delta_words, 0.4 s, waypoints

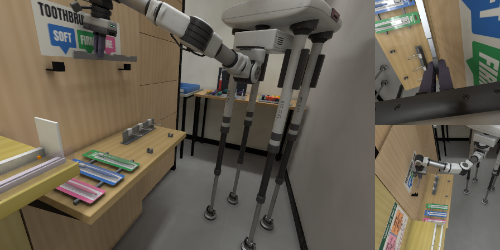R -343 -10 732, -17 98 7, -92 -19 36, 8. Base. Camera 1120, 2 33 94, 100 -7 0

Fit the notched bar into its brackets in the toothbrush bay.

R left 16 up 1 near 41 tipaway 0 B500500500
